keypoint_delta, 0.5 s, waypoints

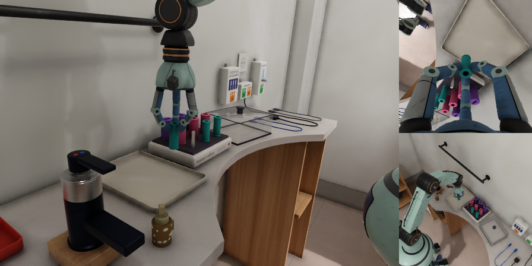R -51 208 643, -1 100 -1, -87 0 49, 19, tips 0 -17 146, 16 9 145, -15 8 146. Base. Camera 350, 1 33 94, 100 -4 0

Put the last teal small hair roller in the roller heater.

R539477588489501509515501494t500512495i485492493m515492492 B500500500
